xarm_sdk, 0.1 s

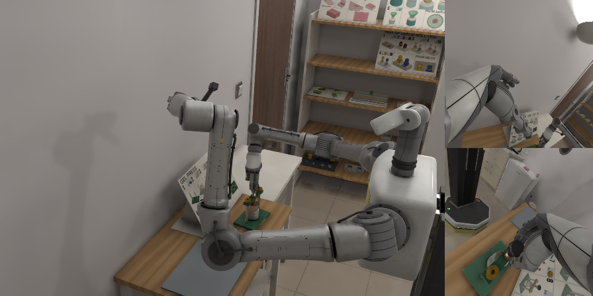R 636 -461 195, 0 1 -100, -20 98 1, 39, tips 14 22 134, 26 77 135, 7 78 135, -11 47 61. L 651 108 768, -4 -89 -45, -98 13 -16, 104, tips 9 10 133, 25 -112 135, 7 -113 135, -11 -113 131. Base. Camera 101 1242 1252, 34 -83 -44, -92 -39 3
right.set_servo_cartesian([636.4, -461.0, 194.5, 179.6, -0.2, -168.4])
right.set_gripper_position(320)
right.move_thumb(13.9, 22.4, 134.1)
right.move_index(25.8, 77.1, 135.3)
right.move_middle(6.8, 78.1, 135.1)
right.move_ring(-10.8, 46.7, 60.6)
left.set_servo_cartesian([651.1, 108.0, 767.5, -161.0, -61.5, -114.2])
left.set_gripper_position(850)
left.move_thumb(8.8, 9.9, 133.1)
left.move_index(24.9, -112.5, 134.8)
left.move_middle(6.5, -112.6, 135.3)
left.move_ring(-11.4, -113.3, 131.3)
base.move(0.0, 0.0, 0.0)

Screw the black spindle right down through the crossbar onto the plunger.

right.set_servo_cartesian([636.8, -460.5, 194.4, 179.6, -0.2, -169.3])
right.set_gripper_position(194)
right.move_thumb(14.0, 34.4, 132.0)
right.move_index(25.4, 72.7, 134.4)
right.move_middle(6.8, 71.4, 133.1)
right.move_ring(-10.8, 46.8, 60.6)
left.set_servo_cartesian([651.5, 108.2, 767.3, -160.9, -61.6, -114.3])
